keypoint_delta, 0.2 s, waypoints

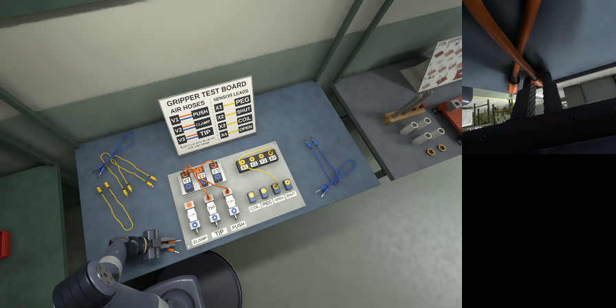R -220 1070 32, 71 70 12, -18 1 98, 13. Base. Camera 1086, 3 92 39, 100 -3 0

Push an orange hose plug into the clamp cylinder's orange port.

R499500500502500494500501506 B500500500
